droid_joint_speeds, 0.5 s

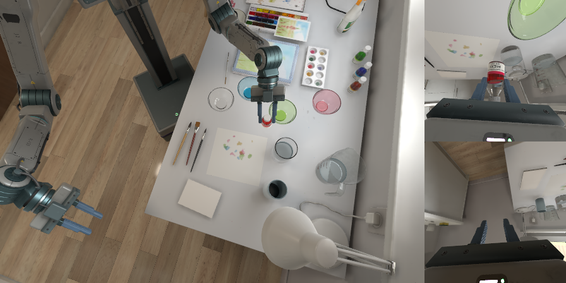R joints 33 27 87 -129 74 147, 752 -367 290, 69 38 -62, -54 84 -8, 36. L joints 16 11 98 28 -69 -33, 682 249 154, 68 -29 -68, 51 85 15, 36. Torso joints 798. Camera 868 -22 887, -27 8 -96, 45 89 -6

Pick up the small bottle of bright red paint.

[0.22, -0.46, -0.42, -0.28, 0.14, 0.15, 0.67, 0.15, -0.23, -0.19, -0.30, -0.14, -0.39, 0.72, 0.000]
